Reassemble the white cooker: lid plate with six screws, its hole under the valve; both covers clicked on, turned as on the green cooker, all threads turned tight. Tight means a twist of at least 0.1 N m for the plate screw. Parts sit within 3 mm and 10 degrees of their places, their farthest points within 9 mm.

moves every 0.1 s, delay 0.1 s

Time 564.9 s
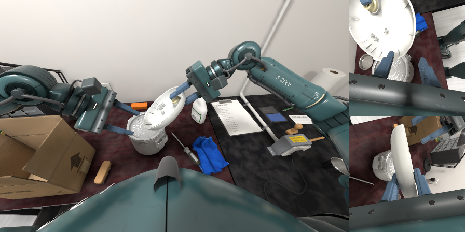C547 R498562328421562496439422515032e601555298 L466569310566573517485535408057e365541264 E498547

R511503503487508509500 L493502508498481503500
R511504504488509509500 L493502508497482503500
R511504504488509509500 L494502508497482504500
R510503503487508510500 L493503508497481504500
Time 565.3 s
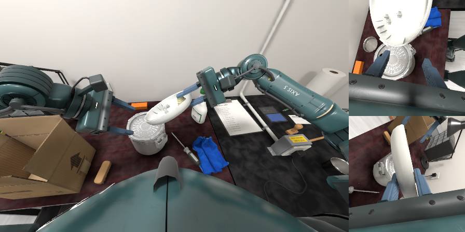C547 R502564329413549497453420537032e607560291 L463570314555577531509532406070e365540264 E498547

R510502503487508510500 L493503508497481503500e505495511
R511503504488509509500 L493502508498481503500
R511503504488509508500 L493502507498482503500
R511504504487508509500 L492503507497482503500
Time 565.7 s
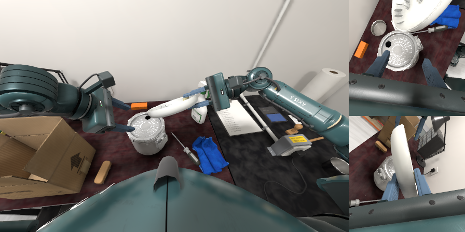C547 R507565331407536501471423557032e612563283 L460571317540581542534530411070e367539269 E498547

R511503505487508509500 L492503507497481503500
R512503505488508509500 L493503507497481503500
R512503504488509509500 L493502507497481504500
R509503503479509508500 L493502506497482503500
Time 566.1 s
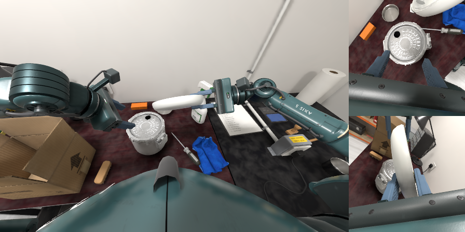C547 R512567333403523507489433573032e615566276 L457573320524585547556528422070e371538276 E498547

R504501501465509506500 L493502506497482501500
R500501501455509504500 L492503506496481500500e508496513
R499500500451509504500 L493503505496481499500e507496512
R500500500451509504500 L494503505496482499500e507498511
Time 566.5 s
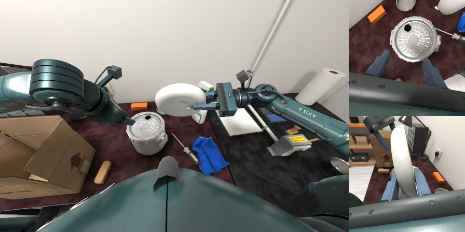C547 R514567333402519510506481598032e618564273 L453574323509588547575525439070e375537283 E498547

R500500500452509504500 L493503505496482499500
R500499500451510504500 L493503505496481499500
R500500500451510504500 L494503505496482498500
R500500500451509504500 L494502505496482498500
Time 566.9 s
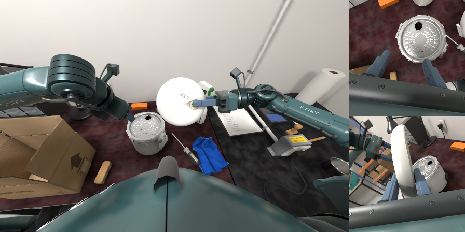C547 R514567333402519510519552583032e619559274 L451575325497590543590521461070e379537287 E498547

R500500500452509504500 L494502504496482499500
R500500500451509504500 L494503504496482499500
R500500499451509504500e503488502 L494503504496481499500
R493505500462507503500 L493503505496481498500e505498506
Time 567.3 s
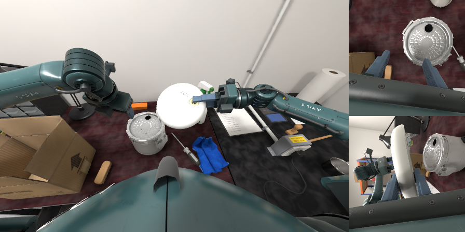C547 R514567333402519510521595524032e620555275 L448576327489593535598517487070e382537291 E498547

R480515502482504501500 L494502505496482498500
R471523502 L494502504496482499500e505486504
R469525502 L494503504495482499500e504482503
R469524502 L495501505496482498500e503485502
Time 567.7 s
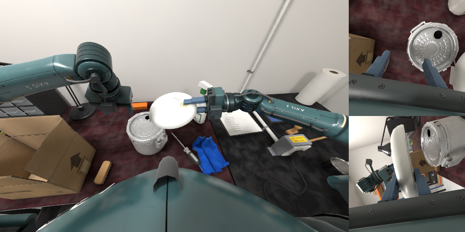C547 R505574334402519510519598498032e617555280 L445577329482595524598515513070e384534293 E498547

R468525502 L495502504497482498500
R469525502 L495503504498482497500
R469525502 L495503504499481496500
R476519502 L495502505500481496500
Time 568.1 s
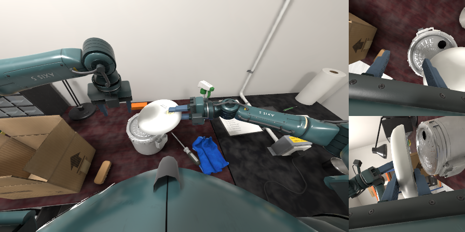C547 R491585335402519510519598498032e608563288 L443578331480597515591513539070e385531294 E498547

R489508501 L495502505500482496500
L496502505500482495500
L497502505500482495500
L496503505500482495500
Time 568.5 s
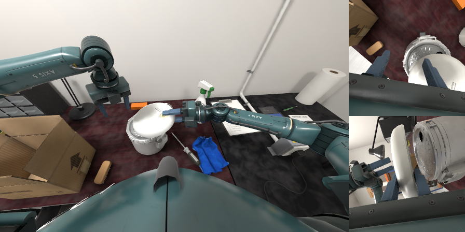C547 R486589336402519510519598498032e603567292 L441579333484598509577507563070e385533293 E498547

L496503505500482496500
L496502505500482496500
L496502506500482495500
L496502506500481495500
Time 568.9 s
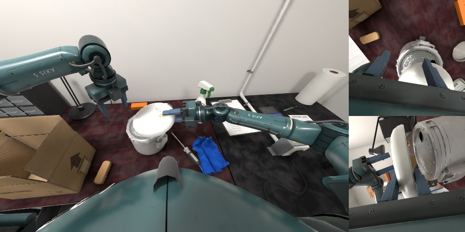C547 R487589336402520510519598498032e603567292 L440580336488599505557503582070e384534293 E498547

L496502505499481496500
L496502505499482496500e497499497
L496503506500482495500
L497502506500482495500
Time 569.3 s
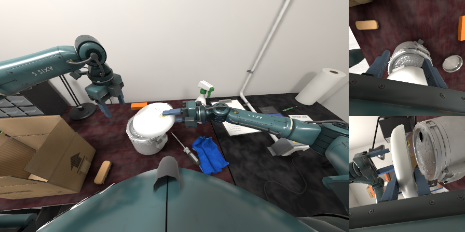C547 R487589336402520510519598498032e603567292 L438581338494600501532501595070e383535292 E498547

L496502506500482496500
L497502504500486497500
L499501502500493498500
hold
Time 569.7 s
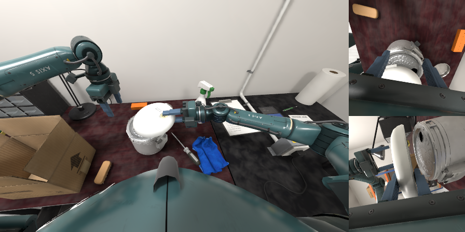C547 R487589336402520510519598498032e603567292 L437582340500600500509500600070e382536290 E498547

L500500500
hold
R496501501 L507501499
R490503502501499499500 L519501498
R486505503 L529502498
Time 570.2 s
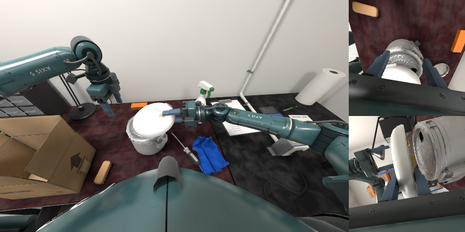C547 R486589336402520510519598498032e603567292 L438582340500600500509500600070e382536291 E498547

R485505504501499498500 L532502498
R488506503 L531503497
R492507502 L530505497
R496506500 L521509498
